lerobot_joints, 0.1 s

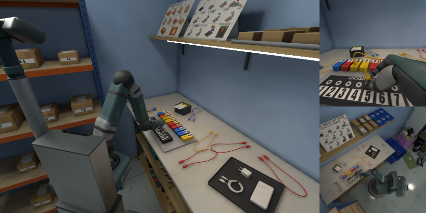R joints 20 27 139 -48 54, 554 -142 68, 67 27 -69, 48 -87 13, 1, tips 18 35 124, 16 58 125, 6 45 62. Torso joints 603. Base. Camera -438 -438 742, 86 25 -45, 26 -96 -3
{"j1.pos": 20.1, "j2.pos": 27.2, "j3.pos": 138.7, "j4.pos": -47.7, "j5.pos": 54.3, "grip.pos": 1, "thumb_x.pos": 17.7, "thumb_y.pos": 35.2, "thumb_z.pos": 124.0, "index_x.pos": 15.9, "index_y.pos": 57.5, "index_z.pos": 125.2, "middle_x.pos": 6.5, "middle_y.pos": 44.8, "middle_z.pos": 62.4, "t1.pos": 603.0, "forward.pos": 0.0, "left.pos": 0.0, "turn_left.pos": 0.0}

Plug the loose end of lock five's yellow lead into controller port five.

{"j1.pos": 20.4, "j2.pos": 27.4, "j3.pos": 139.2, "j4.pos": -48.3, "j5.pos": 53.6, "grip.pos": 0, "thumb_x.pos": 16.3, "thumb_y.pos": 49.8, "thumb_z.pos": 118.9, "index_x.pos": 18.3, "index_y.pos": 41.7, "index_z.pos": 119.2, "middle_x.pos": 6.4, "middle_y.pos": 44.8, "middle_z.pos": 62.7, "t1.pos": 602.9, "forward.pos": 0.0, "left.pos": 0.0, "turn_left.pos": 0.0}
